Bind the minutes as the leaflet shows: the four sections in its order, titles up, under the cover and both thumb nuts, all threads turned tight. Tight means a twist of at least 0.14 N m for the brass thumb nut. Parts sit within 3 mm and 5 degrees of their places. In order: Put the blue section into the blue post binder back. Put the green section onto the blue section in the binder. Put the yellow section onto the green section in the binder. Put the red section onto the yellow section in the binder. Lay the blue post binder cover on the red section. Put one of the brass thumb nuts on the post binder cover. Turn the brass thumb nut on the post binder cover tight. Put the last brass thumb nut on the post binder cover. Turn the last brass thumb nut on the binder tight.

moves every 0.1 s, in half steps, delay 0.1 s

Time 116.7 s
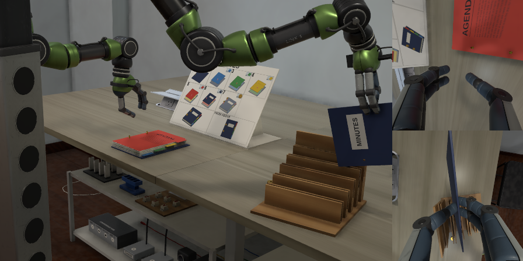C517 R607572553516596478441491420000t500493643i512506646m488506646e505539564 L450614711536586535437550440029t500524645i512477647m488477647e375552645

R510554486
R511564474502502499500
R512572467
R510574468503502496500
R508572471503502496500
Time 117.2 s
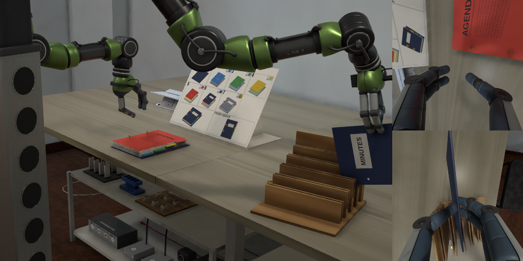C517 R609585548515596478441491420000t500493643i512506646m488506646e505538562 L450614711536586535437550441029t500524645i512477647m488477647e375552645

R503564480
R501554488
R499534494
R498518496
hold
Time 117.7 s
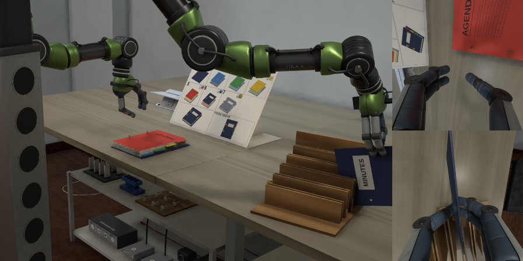C517 R610595546516596479440493420000t500493643i512506646m488506646e506538561 L450614711536586535437550440029t500524645i512477647m488477647e375552645

hold
hold
R484496508
R473496517
R458496527
R450496530t500523487i500472482
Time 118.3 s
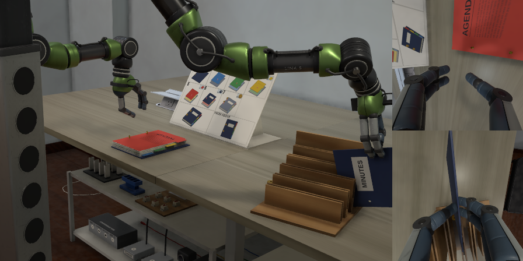C517 R608595547517596479440493420000t500493643i512506646m488506646e502540562 L450614711536586535437550441029t500524645i512477647m488477647e375552645

R445498533
R444498536
R444498536
R444498536
R443498534
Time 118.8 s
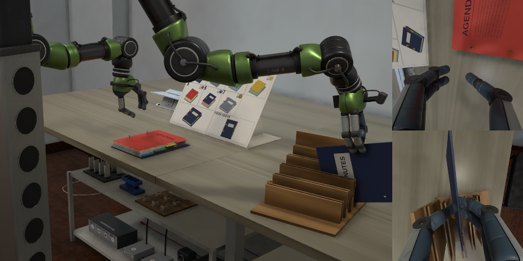C517 R599595554517596479440493420000t500493643i512506646m488506646e492547566 L450614711536586535437550440029t500524645i512477647m488477647e375552645

R444498536
R444498536
R444498536
R443498534
R444498536
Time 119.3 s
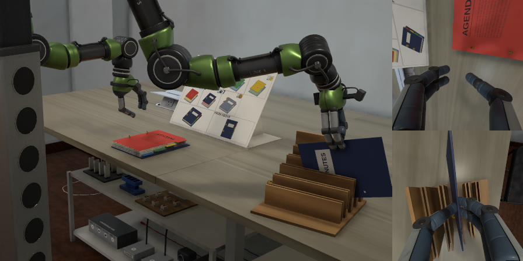C517 R588595561517596479440493420000t500493643i512506646m488506646e482552569 L450614711536586535437550440029t500524645i512477647m488477647e375552645

R443498534
R443498534
R441498533502500499500
R440498531505500497500
R441500529507500496500
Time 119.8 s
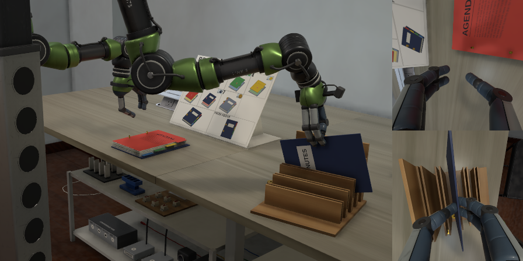C517 R578595569517596479440493420000t500493643i512506646m488506646e471555571 L450614711536586535437550440029t500524645i512477647m488477647e375552645

R442502528507500496500
R449504527505500497500
R454506524505500497500
R460504523
R467504519
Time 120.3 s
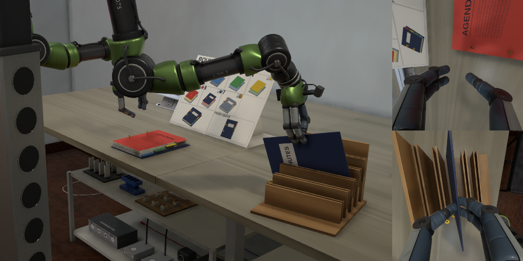C517 R567596575520597483440498420000t500493643i512506646m488506646e460557572 L450614711536586535437550440029t500524645i512477647m488477647e375552645

R477500512
hold
R492498502
hold
hold
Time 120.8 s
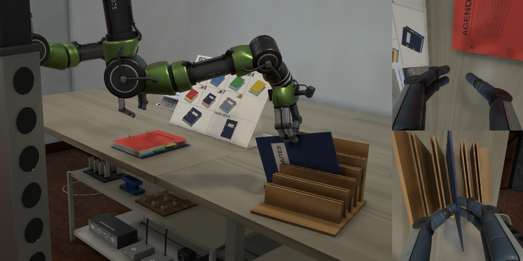C517 R564597576520597484440499420000t500493643i512506646m488506646e457557573 L450614711536586535437550440029t500524645i512477647m488477647e375552645

hold
R504484498496500502500t500523488i500472481m500474484
R512470498494500505500
R527446495494500510500
R540428490496498513500
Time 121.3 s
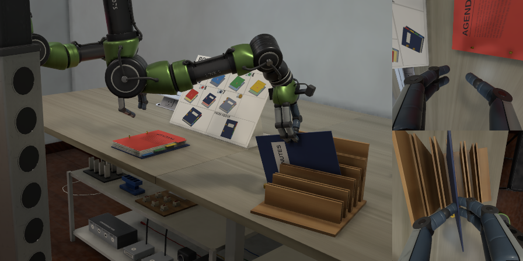C517 R565594576518597482440496420000t500492644i512505646m488506646e461557573 L450614711536586535437550440029t500524645i512477647m488477647e375552645

R558406481503498519500
R570388475508496520500
R571372476510492520500
R559366487506482512500
R522374516495460494500
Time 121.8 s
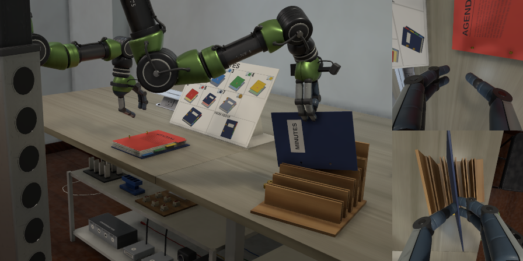C517 R577576573507599485443492418000t500492644i512505646m488506646e485550571 L450614711536586535437550441029t500524645i512477647m488477647e375552645

R481390546484434474500
R448412570478414457500
R432428581474404450500
R424442584475402448500
R423450585477400447500
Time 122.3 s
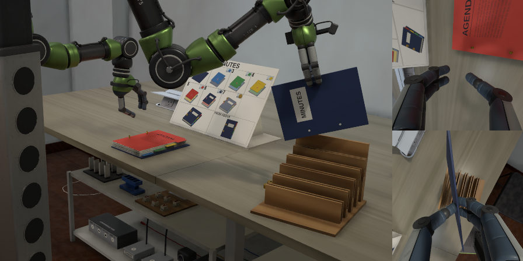C517 R572555585539591484491486401000t500492644i512505646m488506646e479553574 L449614711536586535437550440029t500524645i512477647m488477647e375552645

R422460588479400448500
R421470591480398449500
R420484593483396450500
R419496596487396453500
R418514599492394455500
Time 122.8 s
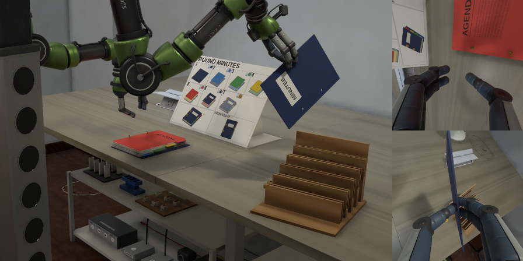C517 R560550601568573507543468415000t500492644i512505646m488506646e460557574 L450614711536586535437550441029t500524645i512477647m488477647e375552645

R419530601497392456500
R420550602503392458500
R419566603508392460500
R417580600514394461500
R412590595519396463500
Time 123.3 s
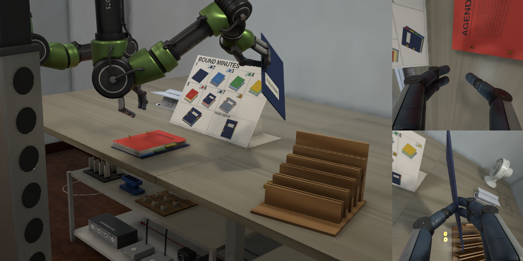C517 R545558623563553557577449461000t500492644i512505646m488506646e446557572 L450614711536586535437550440029t500524645i512477647m488477647e375552645

R408598588522400464500
R406602583524404465500
R402604576529408465500
R397604571531410464500
R393602567534412462500
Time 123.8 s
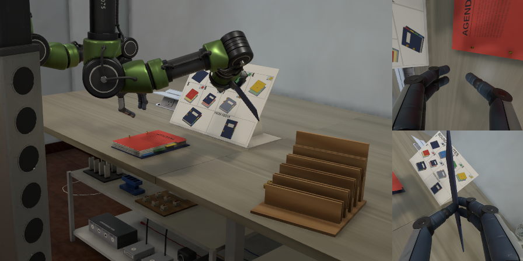C517 R527577641522530593573432504000t500492644i512505646m488506646e444557572 L450614711536586535437550440029t500524645i512477647m488477647e375552645

R390602566538414460500
R388600563540416456500
R387600561543418453500
R386598559546422449500
R387596556545428447500
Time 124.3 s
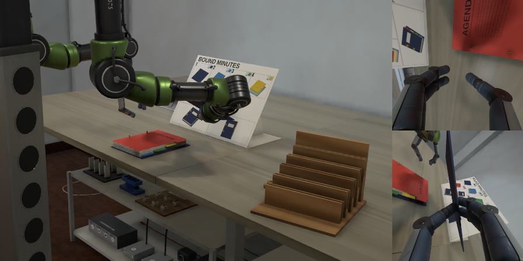C517 R505596655471505596543412518000t500492644i512505646m488506646e452557574 L450614711536586535437550440029t500524645i512477647m488477647e375552645

R396590552539436450500
R406582545535446455500
R419570540527456461500
R432560533520466469500
R447546528513478477500
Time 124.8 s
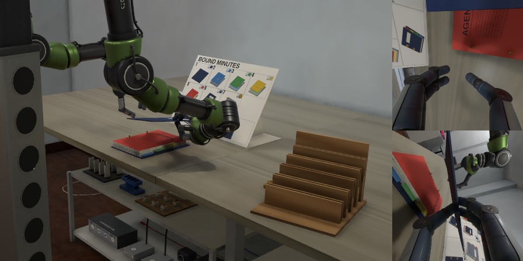C517 R484614665435497576507400503000t500492644i512505646m488506646e460557580 L450614711536586535437550440029t500524645i512477647m488477647e375552645

R459534521509486486500
R474520516
hold
hold
R497500499499500498500
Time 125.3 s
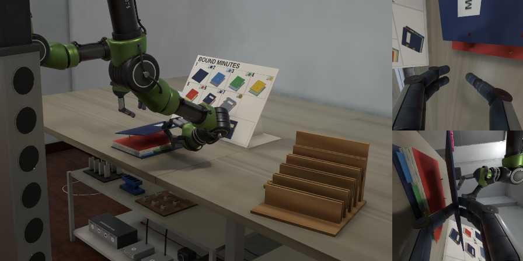C517 R479619668430499571501400499000t500492644i512505646m488506646e461556583 L450614711536586535437550440029t500524645i512477647m488477647e375552645

hold
hold
R487506509
R477514521499502498500t500522488m500474483
R471518526498502496500
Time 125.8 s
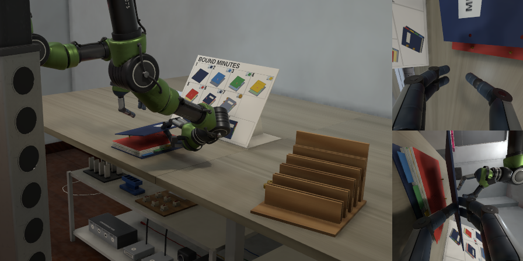C517 R478620669430500571501400500000t500492644i512505646m488506646e461556583 L450614711536586535437550440029t500524645i512477647m488477647e375552645

R473518526
R481512516499502498500
hold
R495504503
hold
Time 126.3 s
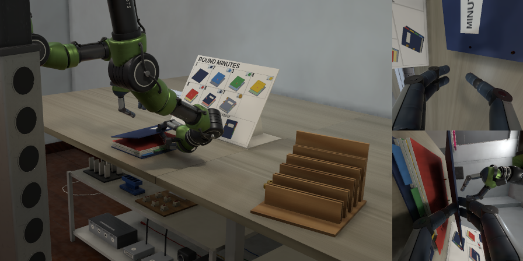C517 R474623673431501572499400501000t500492644i512505646m488506646e461556584 L450614711536586535437550440029t500524645i512477647m488477647e375552645

hold
R498500501
hold
R499500498
hold
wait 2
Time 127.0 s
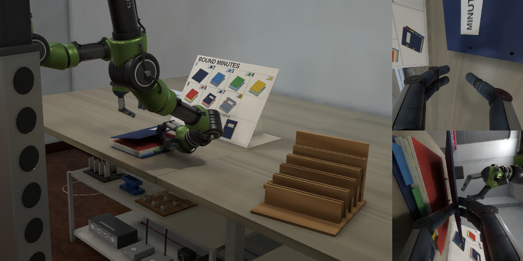C517 R474623673431501572499400501000t500492644i512505646m488506646e461556584 L450614711536586535437550440029t500524645i512477647m488477647e375552645

hold
R499504498
R499508498
R501508497
R503506496
R502504499
R501504502
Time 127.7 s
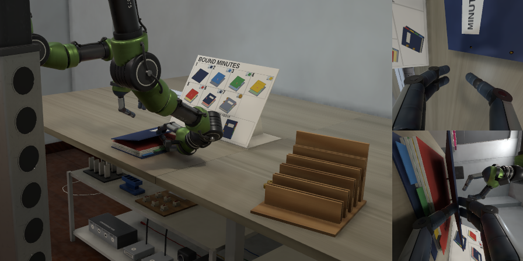C517 R475625673431501572499400501000t500492644i512505646m488506646e462556585 L450614711536586535437550440029t500524645i512477647m488477647e375552645

R496504502
R494502501
R494502497
R495502494
R497502495
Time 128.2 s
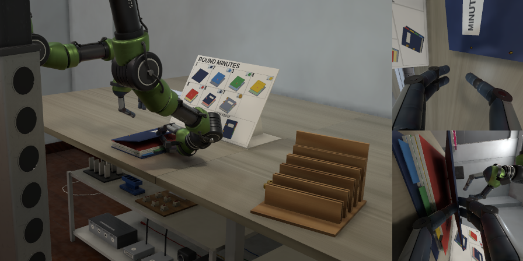C517 R474626673431501572499400501000t500492644i512505646m488506646e462556585 L450614711536586535437550440029t500524645i512477647m488477647e375552645

R499502498499500498500
R500502500491500491500
R500500500483500484500
R497500499476500476500
R497498499473500474500
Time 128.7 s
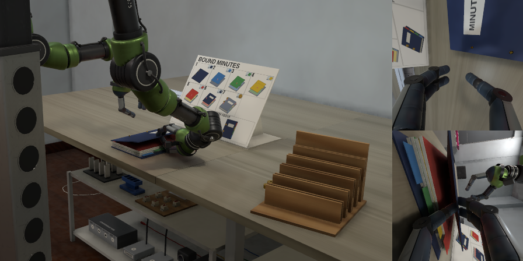C517 R475627673431511572493401508000t500492644i512505646m488505645e460556583 L450614711536586535437550440029t500524645i512477647m488477647e375552645

R497500499471500470500
R498500501468500469500
R498500501468500469500
R498498501471500470500
R498498501479500477500
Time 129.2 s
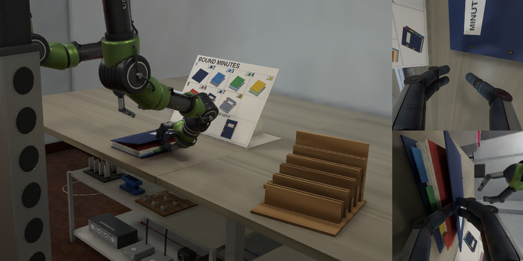C517 R474628673436538566474408528000t500490645i512504645m488504645e454557579 L450614711536586535437550440029t500524645i512477647m488477647e375552645

Rt500526486i500474483m500476485
hold
hold
hold
Ri500475484m500477486
R499500498t500521490i500480489m500482491
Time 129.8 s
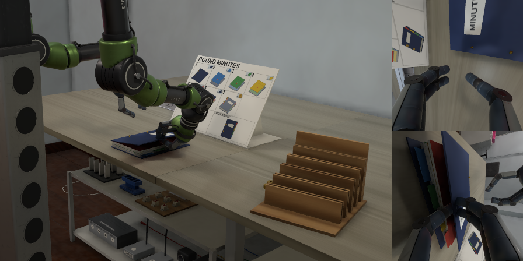C517 R474628673438545564469411533000t500489645i512504645m488505645e454557579 L450614711536586535437550440029t500524645i512477647m488477647e375552645

R499498498t500507497i500493497m500494497
R501498497t500499500i500501500m500501500
R503498494t500498500i500502500m500502500
R508498489t500498500i500503500m500503500
R514500484t500497500i500504500m500504500
R519498476t500488500i500514501m500514501
R530494466t500485499i500515501m500515501
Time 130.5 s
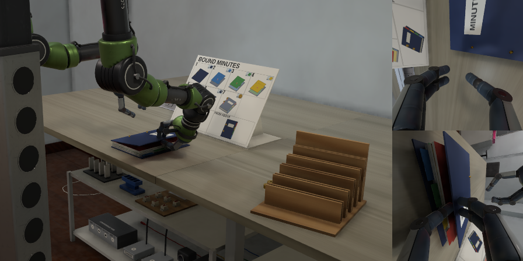C517 R477628671438546564468411533011t500483646i512511645m488511645e454557578 L450614711536586535437550440029t500524645i512477647m488477647e375552645

R538486460t500485499i500512501m500512501
R548474457496502497500t500495500i500507501m500507501
R554464456492504493500t500502500
R567460447484508486500i500502500
R580460433477512482500t500503500
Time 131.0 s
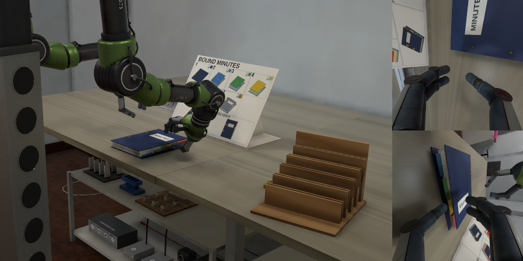C517 R488623662442551563466414538033t500474645i512524647m488523647e453557576 L450614711536586535437550440029t500524645i512477647m488477647e375552645

R596464416469516480500
R604468401464522478500
R606474391458524475500
R605480385454526472500
R605494385449526470500
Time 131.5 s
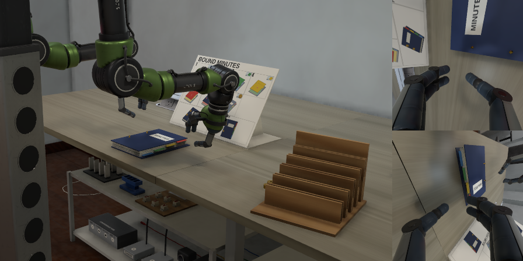C517 R506618644458572556461430560032t500475645i512524646m488524647e452557575 L450614711536586535437550440029t500524645i512477647m488477647e375552645

R606508388445526468500
R613522396442524467500
R616530403444522466500
R621526408448520469500
R620520410451518471500
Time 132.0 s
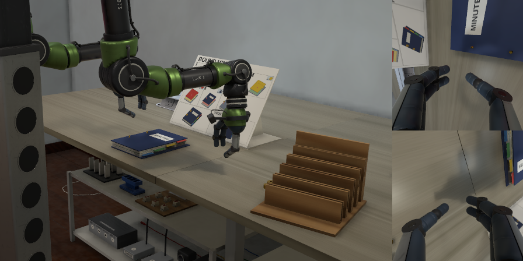C517 R528622623482594531463465586032t500475645i512524646m488524647e457557577 L450614711536586535437550440029t500524645i512477647m488477647e375552645

R613512414458516475500
R602506420464514478500
R586504426469510484500
R572504435476508488500
R556506448482506491500
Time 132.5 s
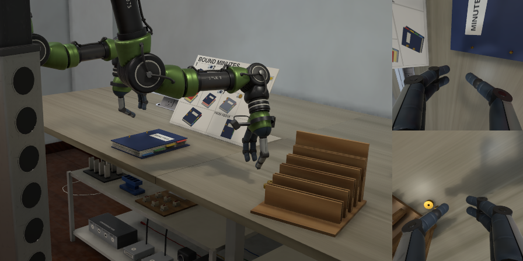C517 R548624607496600508468491594032t500475645i512524646m488524647e467555582 L450614711536586535437550441029t500524645i512477647m488477647e375552645

R543508462487506493500
R526506475
hold
hold
hold
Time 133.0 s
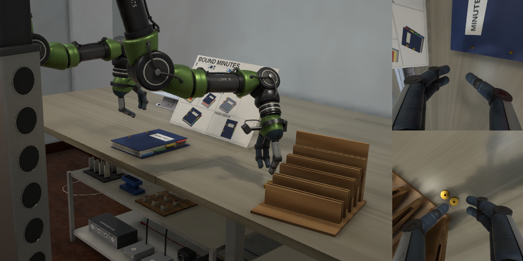C517 R554626602499600503470497595032t500475645i512524646m488524647e471554583 L450614711536586535437550440029t500524645i512477647m488477647e375552645

hold
R506516495500496500500
R512532489500494500500
R514546488500492500500
R513546491
R506540495
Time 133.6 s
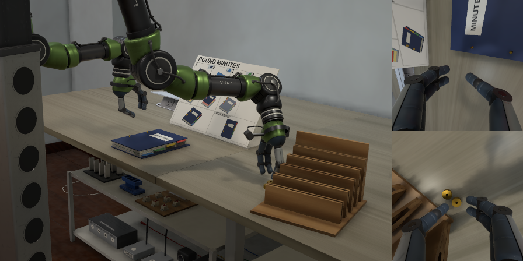C517 R556632600499600503467497594032t500475645i512524646m488524647e474554583 L450614711536586535437550440029t500524645i512477647m488477647e375552645

R503532496
R499520498
hold
hold
hold
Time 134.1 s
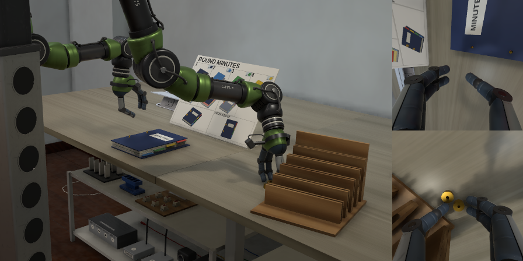C517 R557635600499600502467498594031t500476645i512524646m488524647e475553584 L449614711536586535437550440029t500524645i512477647m488477647e375552645

Rt500499501
hold
Rt500503501i500496500m500496500
R497504499t500504501i500495500m500495500
Rt500504500m500495500
R497506499501502502500t500505500i500495500m500495500
Rt500506500i500495500m500495500
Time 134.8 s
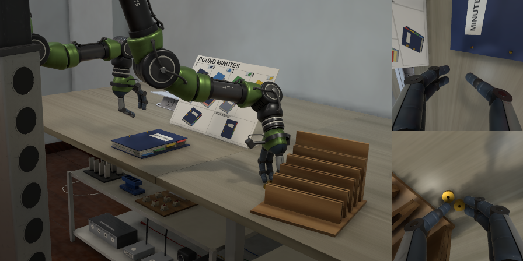C517 R557635599500600502467498594023t500478645i512519646m488518647e475553584 L450614711536586535437550441029t500524645i512477647m488477647e375552645

R497504499503504501500i500495500m500495500
Rt500505500i500495500m500495500
R496504500t500505500i500495500m500495500
Rt500501500i500495500m500494500
Rt500503499i500498499m500497499
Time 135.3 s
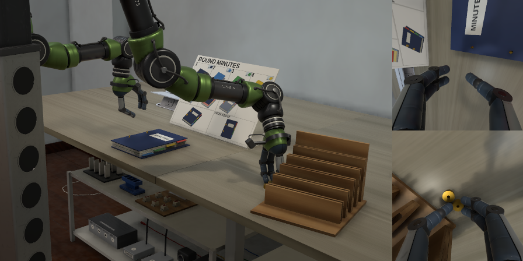C517 R557635599500600502469498595014t500483646i512513647m488513647e476553584 L450614711536586535437550441029t500524645i512477647m488477647e375552645

Rt500508497i500495498m500495497
Rt500513495i500492497m500492496
Rt500514495i500492497m500491496
Ri500491496
R496498500t500512496m500490496
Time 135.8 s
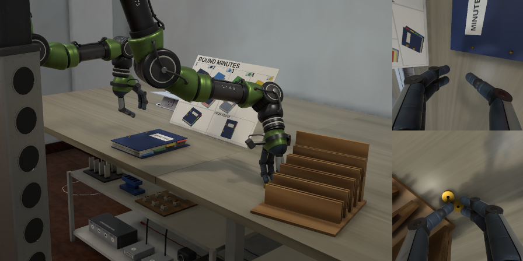C517 R557636599499600502469498595011t500485645i512512646m488512646e476553584 L450614711536586535437550440029t500524645i512477647m488477647e375552645

R494490501
R492482502
R493472504
R489464506
R488460506
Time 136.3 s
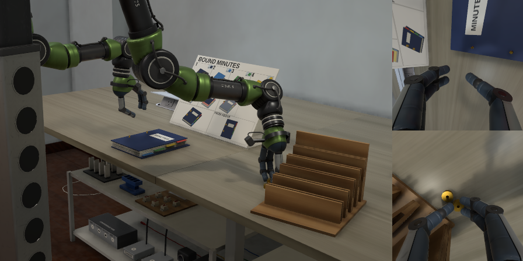C517 R556632600499600503469497595011t500485645i512512646m488512646e474554583 L450614711536586535437550440029t500524645i512477647m488477647e375552645

R488468504
hold
hold
hold
hold
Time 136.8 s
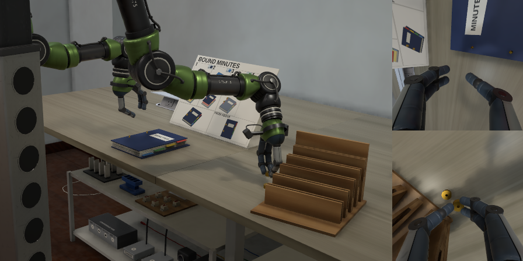C517 R555629601499600503469497595011t500485645i512512646m488512646e472554583 L450614711536586535437550440029t500524645i512477647m488477647e375552645

hold
R497488499e504490503 L497490499e502490504
R497474499e504474503 L497474499e502474504
R497454499e504456503 L497454499e502456504
R497438499e501446502 L497438499e502444504
R497428499e501442502 L497430499e501440502
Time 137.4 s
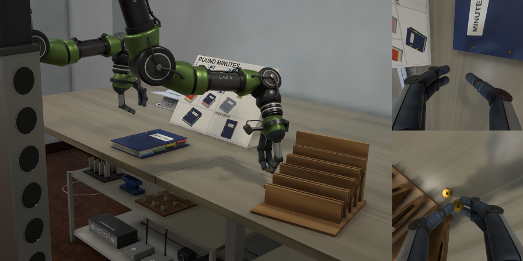C517 R555623601499600503469497595011t500485645i512512646m488512646e472549583 L450608711536586535437550440029t500524645i512477647m488477647e375547645

R497428499e501440502 L497430499e501440502
R497432499e503440501 L497434499e502440504
R497438499e504440503 L497438499e502440504
R497448499e504440503 L497448499e504440503
R497462499e506450503 L497462499e504450503
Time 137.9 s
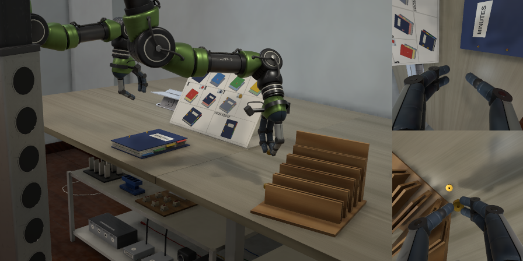C517 R555610601499600503469497595011t500485645i512512646m488512646e472537582 L450595711536586535437550440029t500524645i512477647m488477647e375536645

L497480499
hold
hold
hold
R480500517498484501500 L485512488491496482500t500505500i500495500m500495500
R456504537499466503500 L474530471480492461500t500510500i500490500m500490500
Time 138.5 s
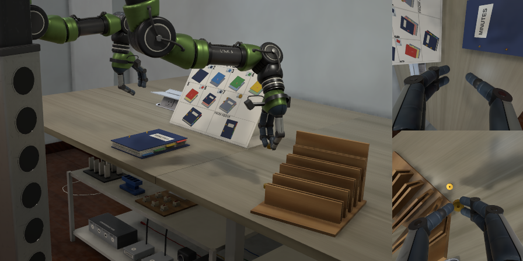C517 R555608601499600503469497595011t500485645i512512646m488512646e472534583 L450593711537586535437550440030t500524645i512477647m488477647e374532645

R429508562500442504500 L466552439473486435500
R406510579501426506500 L471566409468480417500t500506500
R391510593503412505500 L484570378469472410500
R381512600504402507500 L497568355471466409500
R377512605504396507500 L504564342471460418500
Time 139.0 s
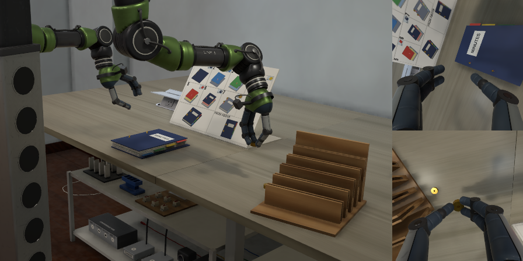C517 R540610615495600501432496573011t500485645i512512646m488512646e459536580 L446604696569568525470558424049t500534645i512467647m488467647e356537629

R374512609504394507500 L503558334471456427500
R374512609505392506500 L496554333468452438500
R371512608505392506500 L486550331463450447500
R370510606507392505500 L476546341459454460500
R368510605507394505500 L469544354457460470500
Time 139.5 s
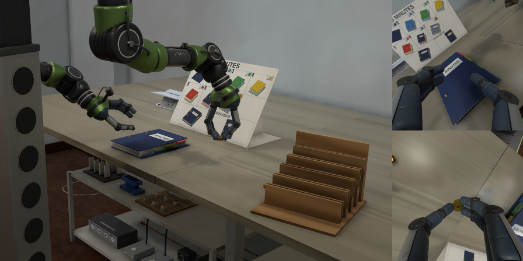C517 R513613638491600497400491503011t500485645i512512646m488512646e449537573 L447615661584538539524539411050t500534645i512467647m488467647e338536616

R368510605509394504500 L470538373459468481500
R365512604508396503500 L477532395463478490500
R366512602509396500500 L485522429473486496500
R367512599509398500500 L493512461
R373510593508404498500
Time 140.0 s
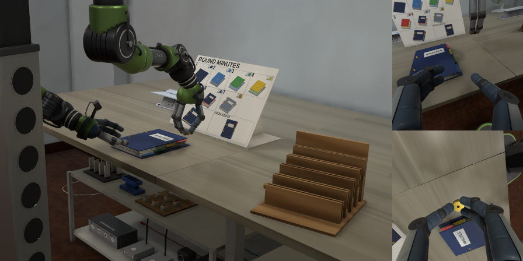C517 R488615658493600494423491437011t500485645i512512646m488512646e449537572 L443620642580541544541517410050t500534645i512467647m488467647e331534621

R381506587507412496500
R394504578507424496500
R411504567507436496500
R440502545505456497500
R467500524 L499498498
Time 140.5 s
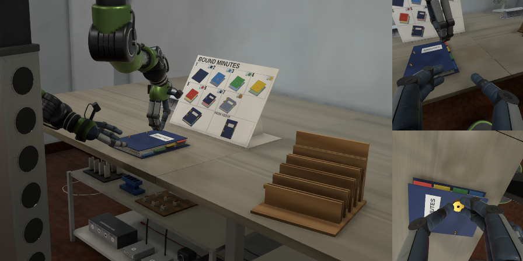C517 R470617673499600496461495408011t500485645i512512646m488512646e450537577 L443620642580541544541516410050t500534645i512467647m488467647e331534621

hold
R495498503503498501500
hold
hold
hold
